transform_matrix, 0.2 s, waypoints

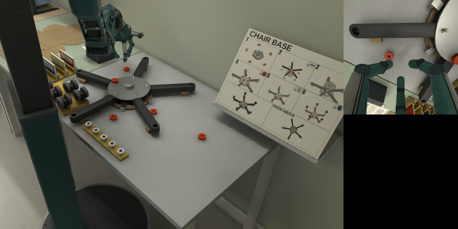R 354 403 885, 0 -1 -100, -95 -31 0, 40, tips 0 -28 152, 25 14 153, -25 14 153. Base. Camera -169 -935 1640, 41 67 -61, 87 -50 4
matrix: 0.312 -0.950 0.002 0.354 -0.950 -0.312 -0.007 0.403 0.007 0.000 -1.000 0.885; gripper: 0.040; thumb: 0.000 -0.028 0.152; index: 0.025 0.014 0.153; middle: -0.025 0.014 0.153
base: 0.000 0.000 0.000

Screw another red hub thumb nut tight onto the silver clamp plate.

matrix: 0.510 -0.860 0.003 0.378 -0.860 -0.510 0.000 0.435 0.002 -0.002 -1.000 0.850; gripper: 0.041; index: 0.025 0.014 0.152
base: 0.000 0.000 -0.001
